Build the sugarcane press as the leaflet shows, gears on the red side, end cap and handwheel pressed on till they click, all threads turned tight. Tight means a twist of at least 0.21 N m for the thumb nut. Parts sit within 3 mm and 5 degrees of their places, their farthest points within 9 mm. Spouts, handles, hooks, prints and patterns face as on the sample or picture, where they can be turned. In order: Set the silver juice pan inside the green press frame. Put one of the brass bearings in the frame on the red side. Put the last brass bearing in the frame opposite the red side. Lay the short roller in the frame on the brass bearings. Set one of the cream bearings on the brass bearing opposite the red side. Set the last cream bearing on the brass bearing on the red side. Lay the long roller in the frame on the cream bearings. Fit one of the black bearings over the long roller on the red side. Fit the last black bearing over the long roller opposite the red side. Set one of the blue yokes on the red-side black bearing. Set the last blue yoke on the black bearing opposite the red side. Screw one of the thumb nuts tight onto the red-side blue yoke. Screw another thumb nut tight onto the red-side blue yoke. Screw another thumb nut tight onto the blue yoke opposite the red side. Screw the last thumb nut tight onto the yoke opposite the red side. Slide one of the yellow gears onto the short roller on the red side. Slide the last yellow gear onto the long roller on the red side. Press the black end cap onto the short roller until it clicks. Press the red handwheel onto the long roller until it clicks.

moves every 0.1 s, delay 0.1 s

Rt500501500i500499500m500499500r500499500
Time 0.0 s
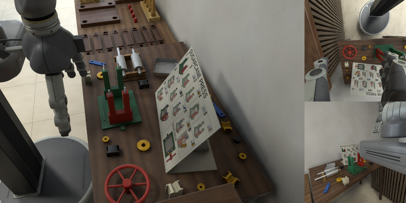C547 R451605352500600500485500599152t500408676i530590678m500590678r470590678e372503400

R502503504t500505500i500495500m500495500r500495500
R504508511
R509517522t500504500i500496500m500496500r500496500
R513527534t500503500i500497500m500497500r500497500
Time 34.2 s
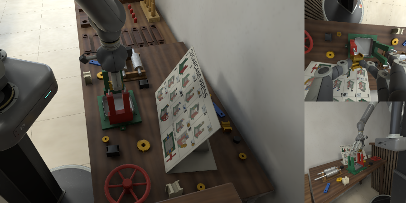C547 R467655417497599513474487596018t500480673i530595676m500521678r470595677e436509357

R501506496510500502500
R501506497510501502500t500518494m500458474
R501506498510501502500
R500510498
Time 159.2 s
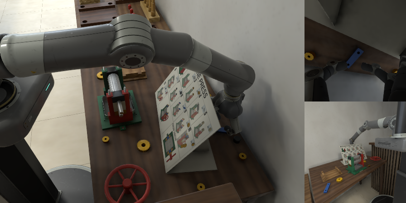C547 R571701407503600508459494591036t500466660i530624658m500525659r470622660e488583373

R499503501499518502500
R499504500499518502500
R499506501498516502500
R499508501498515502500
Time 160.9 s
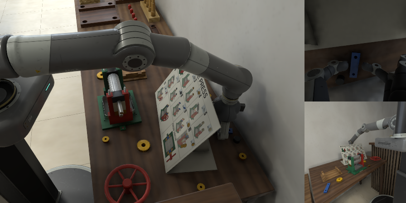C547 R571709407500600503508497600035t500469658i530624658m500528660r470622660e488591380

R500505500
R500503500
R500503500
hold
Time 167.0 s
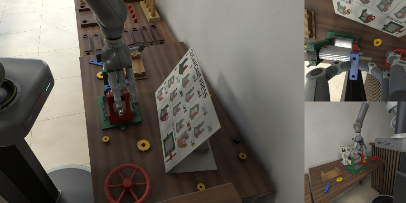C547 R470659418501600498534498406016t500477658i530596676m500516660r470607671e423507390

R500502500
hold
hold
hold
Rt500518488i500499500m500475484
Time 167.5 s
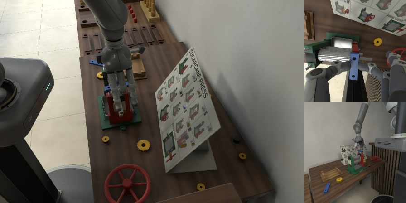C547 R470660418501600497533497406016t500477658i530596676m500516660r470607671e425508391

R500500499501500500500
R500501499503502501500
R499502498506504503500
R500503498508505504500
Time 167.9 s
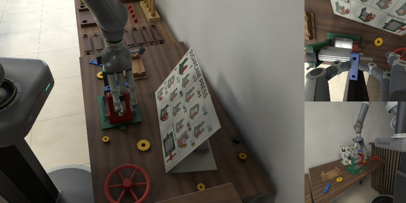C547 R470660418500600499532499405016t500477658i530595676m500517660r470607671e425508390

R500503498507504503500
R499503498504502502500
R499503499
hold
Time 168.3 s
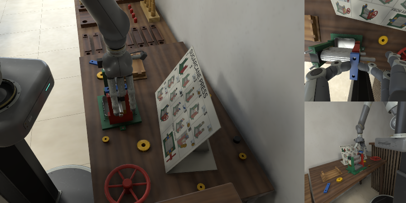C547 R470662417496600509526510404016t500477658i530595676m500517660r470607671e429508386

hold
hold
R500505500
R500511500
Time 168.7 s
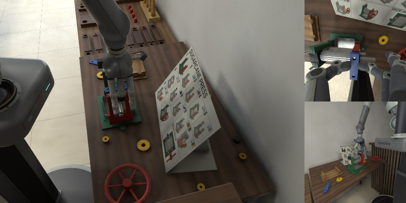C547 R470662417496600509526510404016t500477658i530595676m500517660r470607671e429508386

R500510500
R500505500
R499502500
R500502500
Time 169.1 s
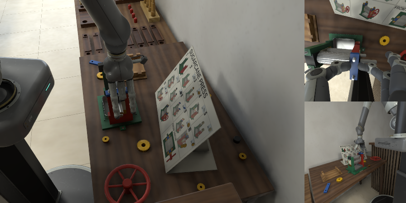C547 R470666417496600509526510404016t500477658i530595676m500517660r470607671e433510387

hold
R500500500
hold
hold
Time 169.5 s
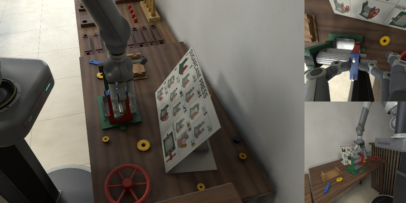C547 R470667417496600509526510404016t500477658i530595676m500517660r470607671e433510388

R500501500t500513492i500499500m500480489
Rt500505498i500499500m500493497
Rt500499500i500501500m500501500
Rt500498500i500501500m500502500
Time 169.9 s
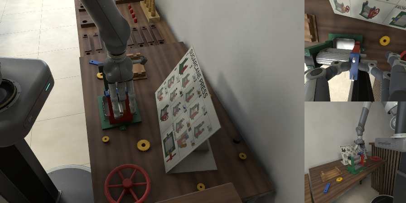C547 R470667417496600509526510404016t500477658i530594676m500516660r470607671e434511388

Rt500496500m500504500
R500500500t500495500m500505500
R500495500500498500500t500491500i500514492m500510500r500508494
R499487502500495500500t500495500i500519489r500507495
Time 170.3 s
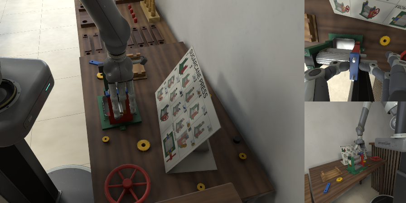C547 R470667417496600509526510404023t500474658i530596676m500520660r470607671e434511388

R493473510500488500500i500523485r500513490
R486464521499480499500i500517488
R480470532499475499500i500511492r500507494
R476482540499474500500t500501500i500506495r500505496
